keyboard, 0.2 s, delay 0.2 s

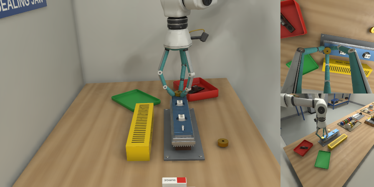R 99 350 891, 0 100 0, -42 0 -91, 22, tips 0 -17 199, 14 10 199, -15 9 199. Base. Camera 429, -2 36 93, 100 7 0

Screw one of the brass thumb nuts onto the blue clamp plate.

> f1 e26 x15
